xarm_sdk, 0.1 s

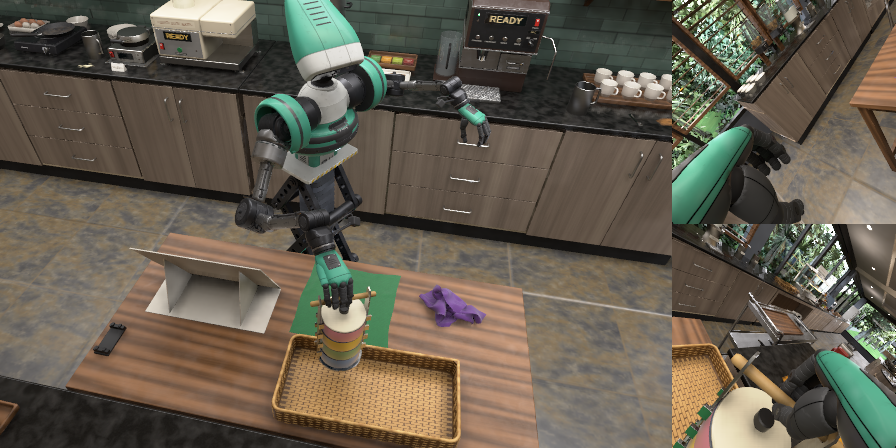R 552 -513 1152, 27 -12 -96, 87 -40 29, 0, tips 16 41 123, 20 51 125, 5 44 122, -12 47 122, -27 51 108. L 407 399 1136, 18 1 -98, -98 1 -18, 44, tips 15 -17 125, 21 -76 126, 4 -77 125, -13 -76 121, -28 -79 109. Base. Camera 1025 -1098 2103, -48 56 -67, 75 66 1
right.set_servo_cartesian([551.8, -513.3, 1151.6, 163.0, -0.4, 65.1])
right.set_gripper_position(0)
right.move_thumb(16.0, 41.1, 122.8)
right.move_index(20.4, 51.5, 125.0)
right.move_middle(4.5, 44.3, 122.4)
right.move_ring(-12.4, 47.2, 121.9)
right.move_little(-27.0, 51.0, 108.4)
left.set_servo_cartesian([406.6, 399.3, 1136.1, -169.5, 0.7, -90.3])
left.set_gripper_position(391)
left.move_thumb(14.8, -17.2, 124.7)
left.move_index(21.4, -76.2, 125.6)
left.move_middle(3.9, -76.5, 125.4)
left.move_ring(-12.8, -76.5, 121.2)
left.move_little(-28.0, -79.0, 109.0)
base.move(0.0, 0.0, 0.0)

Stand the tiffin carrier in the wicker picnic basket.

right.set_servo_cartesian([529.9, -560.2, 1159.3, 162.5, -0.5, 68.1])
right.move_thumb(20.0, 74.7, 103.8)
right.move_index(19.2, 29.3, 113.9)
right.move_middle(4.9, 39.5, 119.4)
right.move_little(-25.8, 49.0, 107.6)
left.set_servo_cartesian([405.6, 400.7, 1136.2, -169.4, 0.7, -90.3])
left.set_gripper_position(394)
left.move_thumb(14.9, -16.8, 124.7)
left.move_middle(3.9, -76.7, 125.4)
left.move_ring(-12.8, -76.5, 121.6)
base.move(0.2, 0.0, 0.0)
